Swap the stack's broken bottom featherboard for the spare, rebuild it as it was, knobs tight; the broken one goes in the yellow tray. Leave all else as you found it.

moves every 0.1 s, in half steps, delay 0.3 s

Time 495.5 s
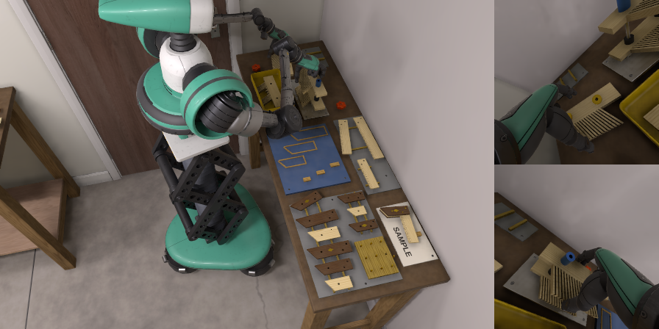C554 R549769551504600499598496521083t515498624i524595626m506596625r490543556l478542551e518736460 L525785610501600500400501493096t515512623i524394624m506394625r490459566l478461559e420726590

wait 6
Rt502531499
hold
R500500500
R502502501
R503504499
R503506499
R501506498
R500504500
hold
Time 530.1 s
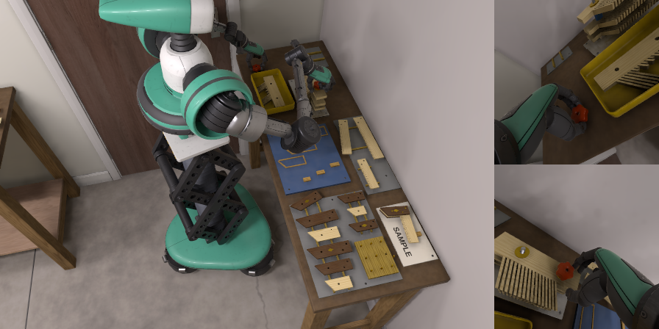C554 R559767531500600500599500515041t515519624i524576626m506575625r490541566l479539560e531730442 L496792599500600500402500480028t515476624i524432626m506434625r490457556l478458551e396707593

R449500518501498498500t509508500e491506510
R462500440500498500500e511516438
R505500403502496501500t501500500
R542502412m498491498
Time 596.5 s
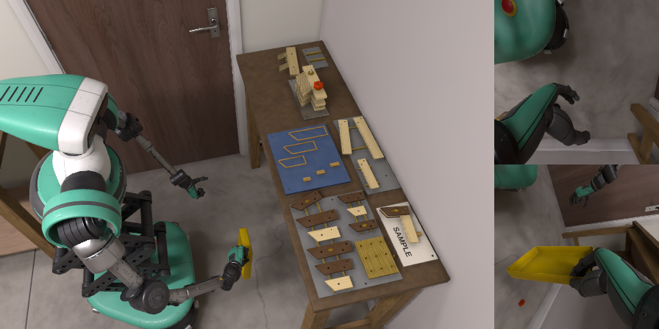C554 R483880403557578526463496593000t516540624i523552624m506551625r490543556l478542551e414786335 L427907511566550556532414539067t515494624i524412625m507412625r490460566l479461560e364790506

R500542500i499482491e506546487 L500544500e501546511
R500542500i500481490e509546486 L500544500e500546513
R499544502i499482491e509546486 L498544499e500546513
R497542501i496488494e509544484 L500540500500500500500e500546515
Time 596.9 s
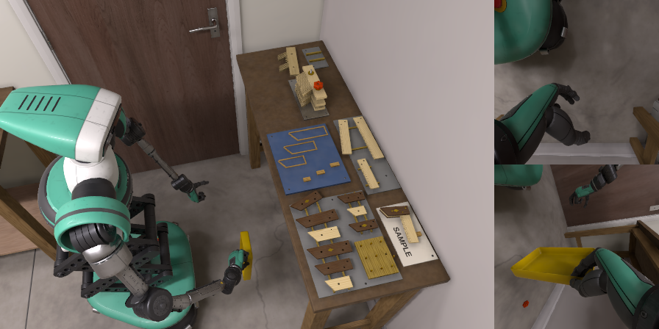C554 R483889402557578526464496593000t515540624i519553625m506551624r490543556l478542551e416795332 L427916511566550556532414539067t515494624i524412625m507412625r490460566l479461560e364799508

R498542499e507544485 L500542500e500546513
R498542499t502533483i498486493e506546487 L500544500e501546511
R500540500e509544486 L500542500e500546513
R500538500e511544485 L500540500e500546515
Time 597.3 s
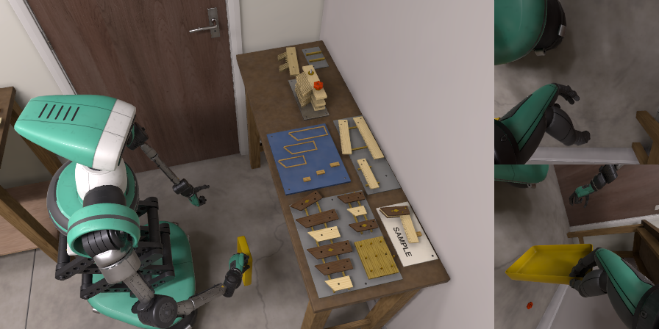C554 R483899403557578526464496593000t515540624i522552624m506551625r490543556l478542551e417805329 L426925511566550556532414539067t515494624i524412625m507412625r490460566l479461560e365809511

R500540500i495492496e511544485 L500540500e500546515
R499542502i495495498m497477483e510546486 L499542502e500548513
R498542499t503534483i495494497e510546486 L500544500500500500500e501548511
R498538499t504533483i496489495e511542485 L500540500e500546513
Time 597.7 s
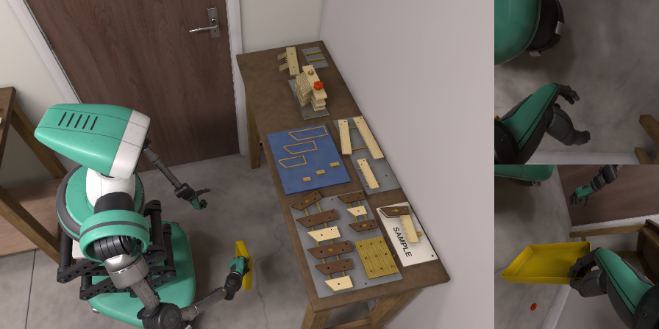C554 R483908402557578526464496593000t514539624i527550624m507552625r490543556l478542551e419814326 L426934510566550556532414540067t515494624i524412625m507412625r490460566l479461560e365819513

R500536500i496487494e514540483 L502536501e500544515
R499540502e515542486 L500540500e500546513
R500540500e515542486 L500540500e500546513
R502536501e513542485 L504538501e500546513
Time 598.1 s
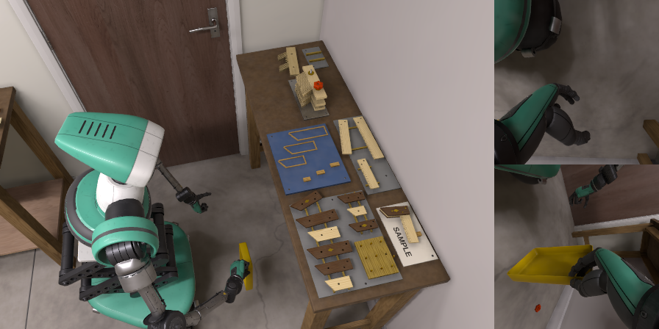C554 R483917402557578525464496593000t514540624i525553625m506552625r490543556l478542551e422823322 L426943511566551556533414540067t515494624i524412625m507412625r490460566l479461560e365828516

R502532501e515538484 L504534501501500498500e500544515
R501526503e519534481 L502530501e500540519
R501518503e518526483 L504520501e499532516
R502512501e512516489 L504512501e499522510
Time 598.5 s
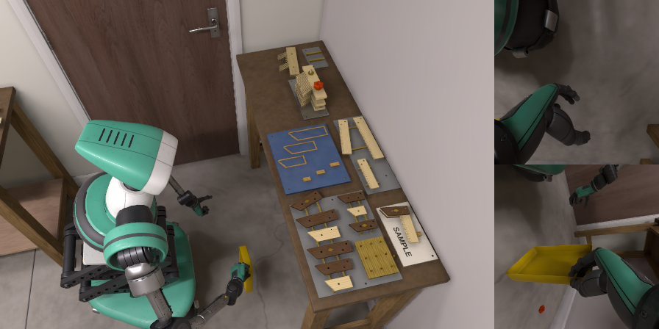C554 R483925402557578526464496593000t514540624i525552625m506552625r490543556l478542551e425832319 L427951511566551556532414540067t515494624i524412625m507412625r490460566l479461560e365838519

Re505508497 L502506501501500498500e499510502
R502498501503500499500 L502502501
hold
hold
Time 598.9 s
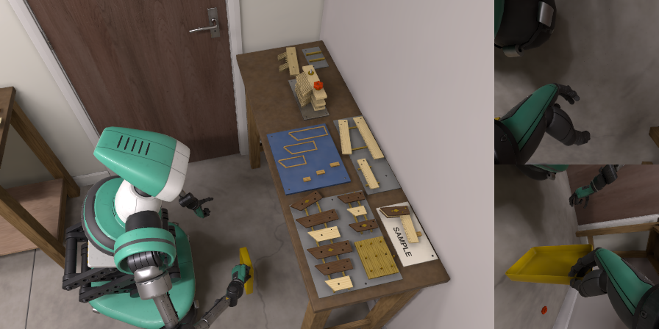C554 R484930403557578526464496593000t514540624i525552625m506552625r490543556l478542551e429837315 L428956511566550556532414540067t515494624i524412625m507412625r490460566l479461560e365845523

hold
hold
Rt505533483
B504500500
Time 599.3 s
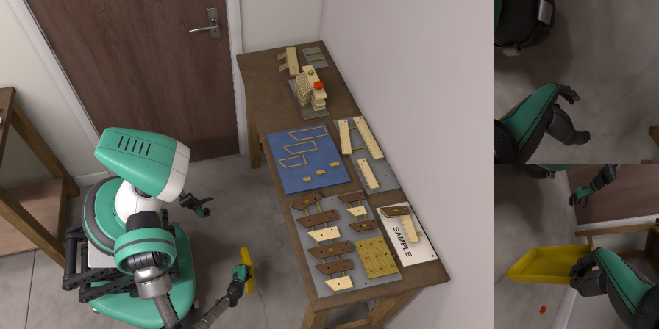C554 R484929403558577526464496593000t514540624i525552625m506552625r490543556l478542551e429838315 L428956511567549556531413539067t515494624i524412625m507412625r490460566l479461560e365845523

B508500500
B513499500
B517499499
B522499499
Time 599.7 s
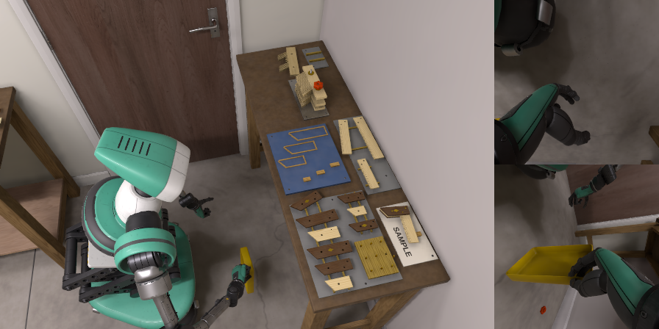C554 R485929403558577526464496593000t515540624i525552625m506552625r490543556l478542551e429838316 L428956511567549556531413539067t515494624i524412625m507412625r490460566l479461560e366845523

B525499499
B529499500
B532499500
B535499499
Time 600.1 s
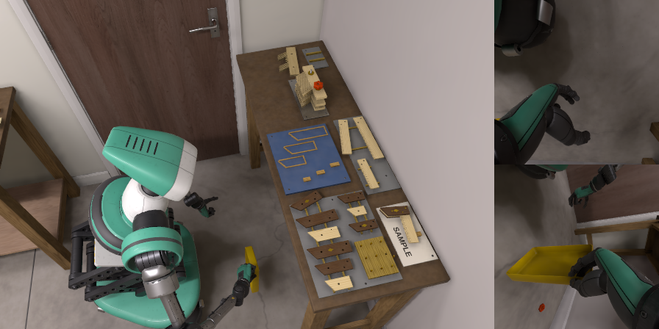C554 R491929404558577526464496593000t515540624i525552625m506552625r490543556l478542551e436838317 L435956512567549556531413539067t515494624i524412625m507412625r490460566l479461560e373845524

B537499499
B540499499
B542498499
B543498499
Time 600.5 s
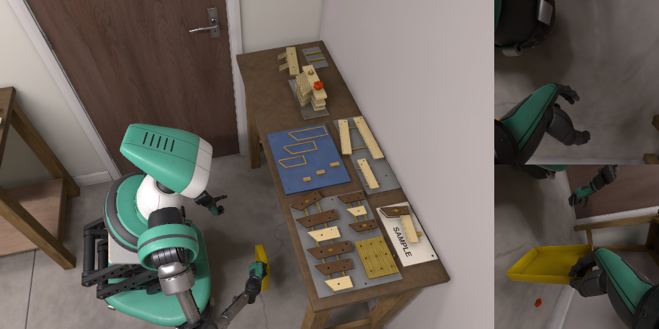C554 R505929406558577526464496593000t515540624i525552625m506552625r490543556l478542551e448838319 L449956515567549556531414539067t515494624i524412625m507412625r490460566l479461560e386845526

B543498499
Rt506533483i495486493 B543499499
B543499499
B542498499
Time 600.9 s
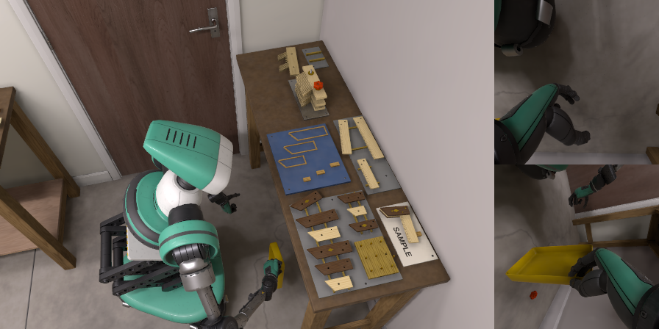C554 R522929409558577526464496593000t515540624i525552625m506552625r490543556l478542551e465838322 L466956517567550556532414539067t515494624i524412625m507412625r490460566l479461560e403845529

Ri494487494m497477482 B541498499
B539498499
B537499499
Ri495485493 B534499499
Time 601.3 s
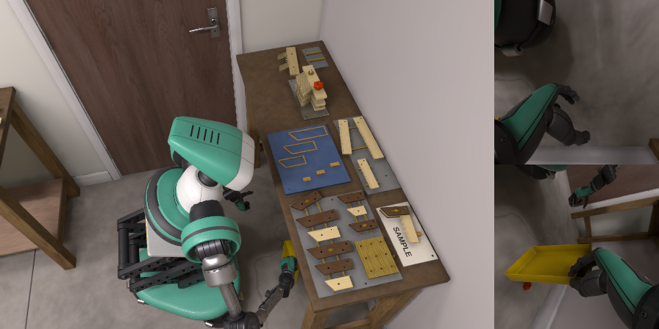C554 R540929412558577526464496593000t515540624i526552624m506552625r490543556l478542551e483838325 L484956521567550555532414539067t515494624i524412625m507412625r490460566l479461560e422845533

B531499499
Ri497483492m498478483 B527499500
Ri501481490m498478484 B524499500
B520499500
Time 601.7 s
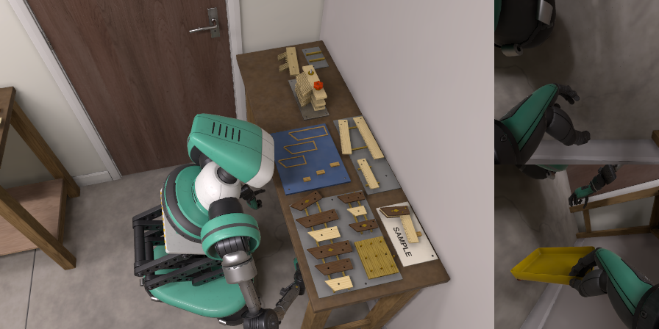C554 R555930414558577525465496593000t515540624i522553625m506551624r490543556l478542551e498838328 L500956523567550555532414539067t515494624i524412625m507412625r490460566l479461560e437845535

Rt499533483i495485493m498481486 B516499499
B511500499
B506500500
Rt499533483i497483492
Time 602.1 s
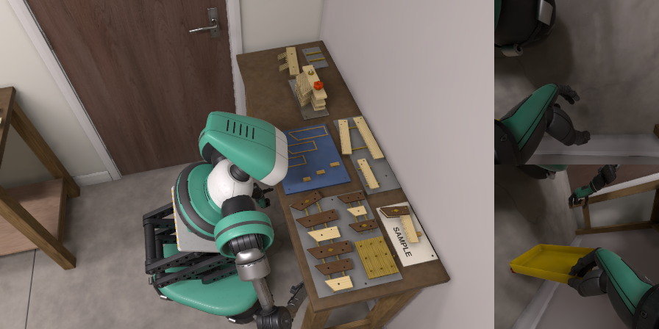C554 R565930416558577525465496593000t519540624i524552625m506550623r490543556l478542551e509838329 L511956525567550555532414539067t515494624i524412625m507412625r490460566l479461560e448845537

hold
Rt498533483i498482491m498482487
Rt497532483i501479489
hold
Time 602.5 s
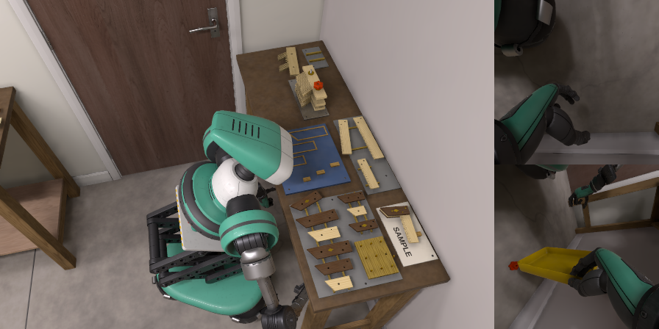C554 R569930416558577525465496593000t519540624i521553625m506549623r490543556l478542551e512838330 L514956525567550555532414539067t515494624i524412625m507412625r490460566l479461560e451845538

Rt493532483i497483491m498484488
Ri496486493m498482487
Ri497484493
Rt493532483i499481491m498483488
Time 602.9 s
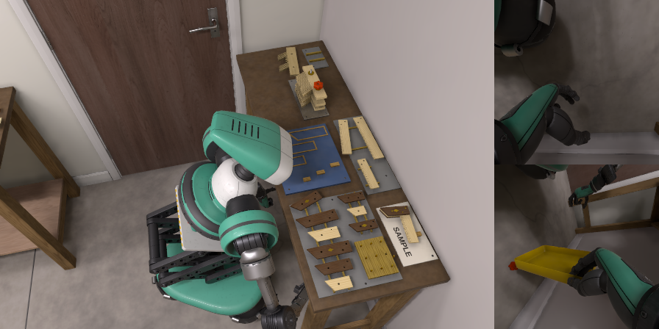C554 R568930416558577525465496594000t521540624i524553625m506549623r490543556l478542551e511838330 L514956525567550555532414539067t515494624i524412625m507412625r490460566l479461560e451845538

hold
R500498500i496485493
R513500500501500498500
R528506498497500497500t492533482i497483491m498483488
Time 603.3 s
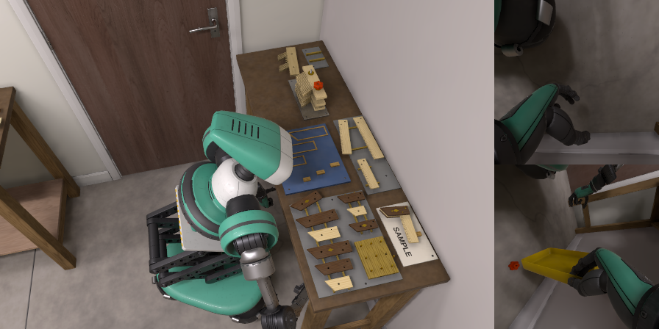C554 R568929416558577525465496594000t520540624i524553625m506548623r490543556l478542551e511838330 L514956525567550555532414539067t515494624i524412625m507412625r490460566l479461560e451845538

R538510499495500494500
R542512498495500494500i497485492
R545518497495502494500i496491496m498483488
R500502500500500500500i496494497
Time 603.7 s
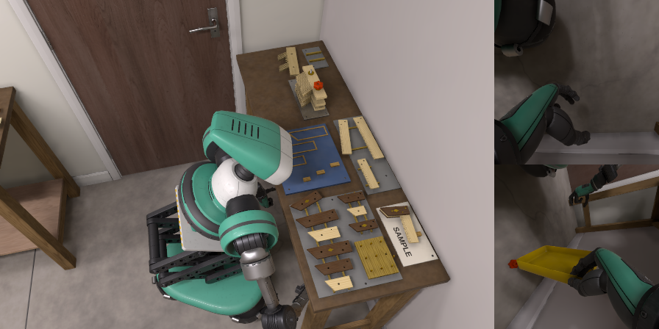C554 R571930416559577525465497594000t520540624i523553625m506549623r490543556l478542551e513838331 L514956525567550555532414539067t515494624i524412625m507412625r490460566l479461560e451845538

Rt493535481i496491496
hold
Ri496488494
hold
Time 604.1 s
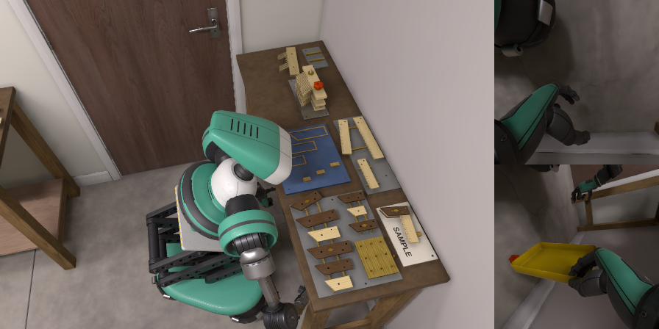C554 R573931416560576524464499593000t518539624i525552624m506550623r490543556l478542551e514839332 L513956525567549555532414539067t515494624i524412625m507412625r490460566l479461560e451845538

R497500501
R492500506
R487500509
R486496510
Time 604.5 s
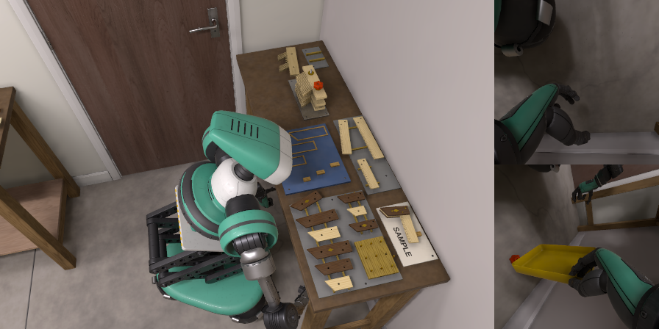C554 R573931416560576524464499593000t518540624i524553624m506550623r490543556l478542551e514839333 L514956525567549555532414539067t515494624i524412625m507412625r490460566l479461560e451845538

hold
hold
hold
R498500499t493535481i497487494m498483489
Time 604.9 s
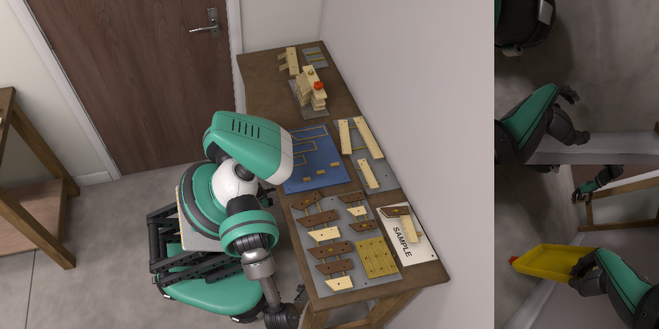C554 R572932418560576524464499593000t518540624i524553624m506550623r490543556l478542551e514839332 L514956525567550555532414539067t515494624i524412625m507412625r490460566l479461560e451845538

R500502500
R499514502501502498500
R500530506t492535481i496489496
R502542507501504498500
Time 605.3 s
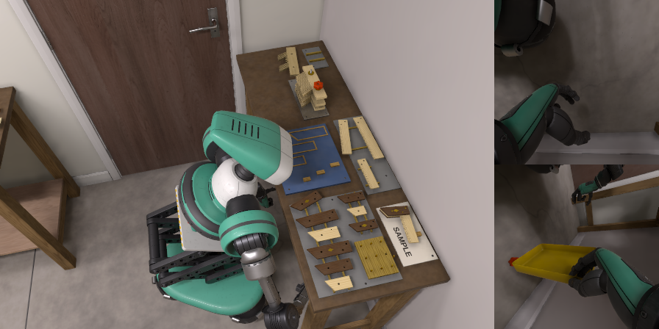C554 R571932418560576523464499593000t518540624i524553624m506550623r490543556l478542551e514839332 L514956525567550555532414539067t515494624i524412625m507412625r490460566l479461560e451845538

R506544506501506496500
R515540505501508496500i496488494
R528534504501510496500
R539524502502510494500
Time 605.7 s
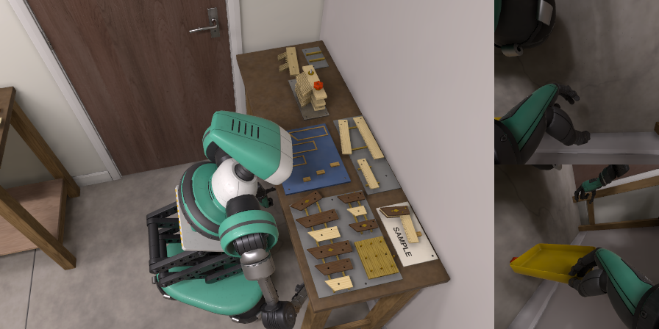C554 R571938419561576522466500594000t518540624i524553625m506550624r490543556l478542551e511844336 L514956525567550555532414539067t515494624i524412625m507412625r490460566l479461560e451845538

R544516501502510494500i497486493
R548514500499508496500
R549516503499508497500
R547522504501506498500
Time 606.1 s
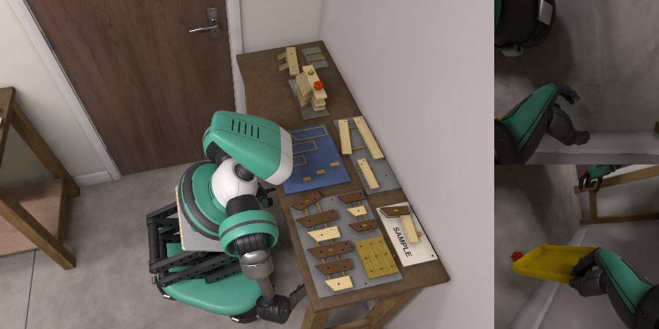C554 R577945419564574519472500596000t517540624i523553625m506550624r490543556l478542551e508851345 L514956525567550555532414539067t515494624i524412625m507412625r490460566l479461560e451845538

R540526506501504496500
R524532503
R510536501
R503528499500502500500
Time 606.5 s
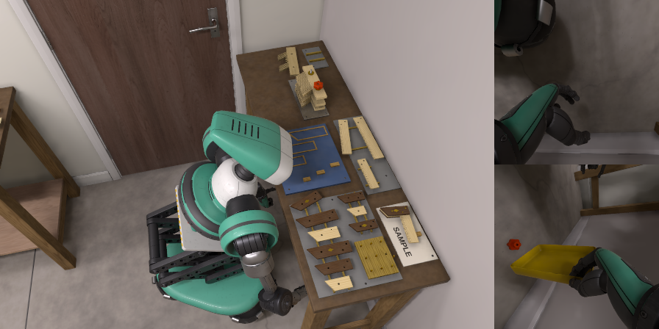C554 R586949420567573515478500597000t516540624i523552624m506550624r490543556l478542551e511855354 L514956525567550555532414539067t515494624i524412625m507412625r490460566l479461560e451845538

R500516500
R500508500
R500506500
hold
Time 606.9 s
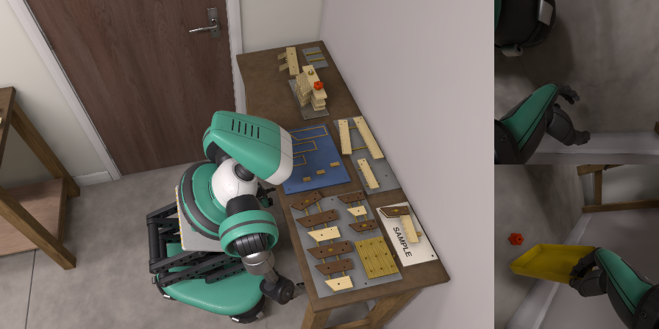C554 R589957420567572514479500598000t516540624i523552624m506551624r490543556l478542551e513858364 L514956525567550555532414539067t515494624i524412625m507412625r490460566l479461560e451845538

hold
hold
R488500498
R475500499t493535480m498483490
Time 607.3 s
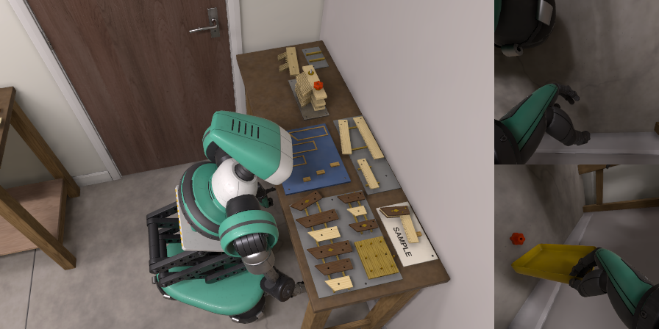C554 R589958420567572514479501598000t516540624i523552624m506550624r490543556l478542551e514859367 L514956525567550555532414539067t515494624i524412625m507412625r490460566l479461560e451845538

R468498501
R468498501
R468498501
R468498501
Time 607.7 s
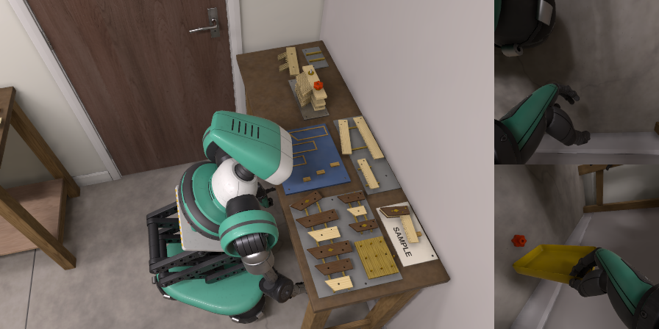C554 R587958420567572514479501598000t516540624i523552624m506550624r490543556l478542551e512859365 L514956525567550555532414539067t515494624i524412625m507412625r490460566l479461560e451845538

R471498499
R471498499
R470500501
R468500501
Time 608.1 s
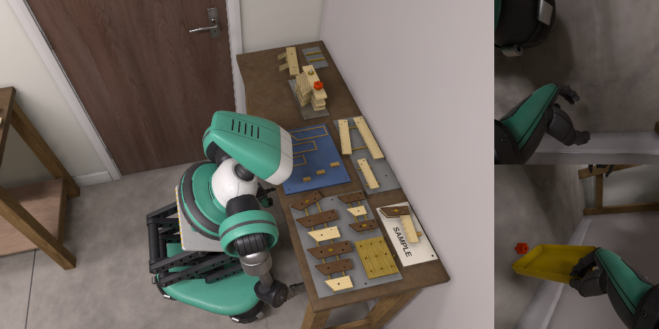C554 R580958420568572514479501598000t516540624i523553624m506551624r490543556l478542551e506859361 L514956525567550555532414539067t515494624i524412625m507412625r490460566l479461560e451845538

R470498501
R469498499502498501500
R471498499
R473498500
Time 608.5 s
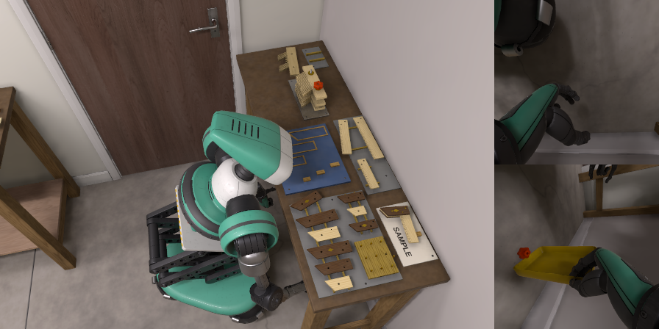C554 R574958420568572514479501598000t515540624i523553625m506551624r490543556l478542551e502859358 L514956525567550555532414539067t515494624i524412625m507412625r490460566l479461560e451845538

R481500500
R489498501
hold
R498500499
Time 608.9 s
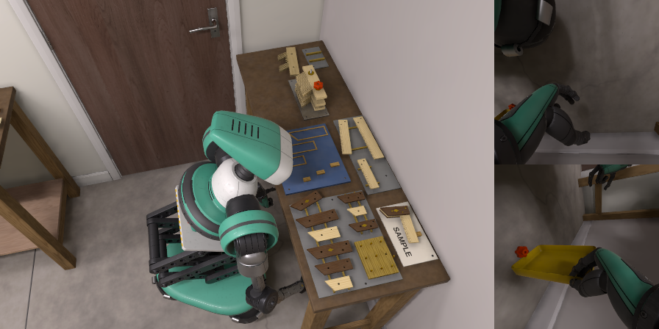C554 R568958420567573515479500598000t515540624i523553624m506551624r490543556l478542551e497859356 L514956525567550555532414539067t515494624i524412625m507412625r490460566l479461560e451845538

hold
hold
R487498500
R475498501
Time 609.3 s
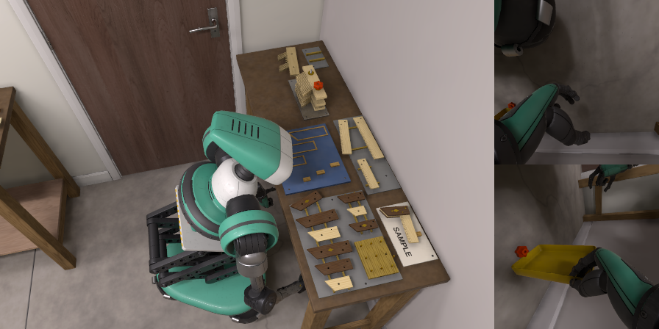C554 R567958420567572515479500598000t515540624i523553624m506551624r490543556l478542551e496859355 L514956525567550555532414539067t515494624i524412625m507412625r490460566l479461560e451845538

R466498500
R466498500
R468498501
R468500501
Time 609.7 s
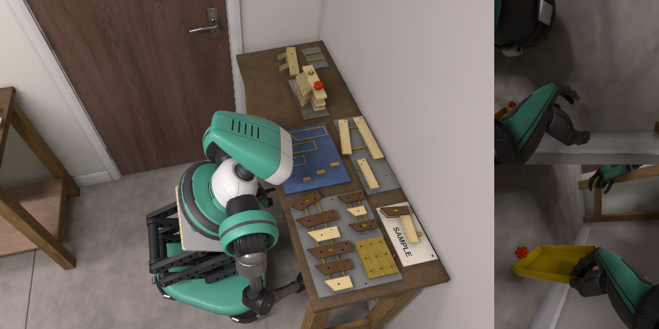C554 R563958420567572515479500598000t515540624i523553624m506551624r490543556l478542551e494859354 L514956525567550555532414539067t515494624i524412625m507412625r490460566l479461560e451845538

R468498501
R466498500
R468498501
R471500499
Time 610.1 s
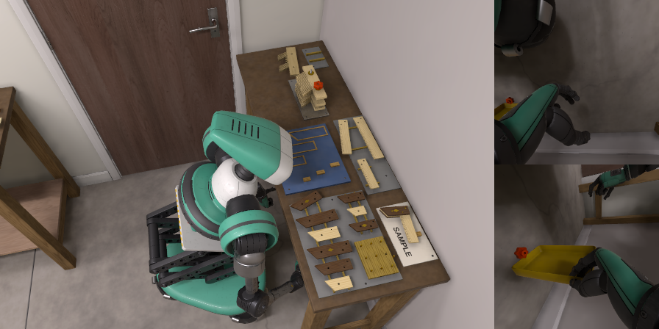C554 R556958420567573514479500598000t515540624i523553624m506551624r490543556l478542551e489859353 L514956525567550555532414539067t515494624i524412625m507412625r490460566l479461560e451845538

R479500500
R489498501
R496498501
hold
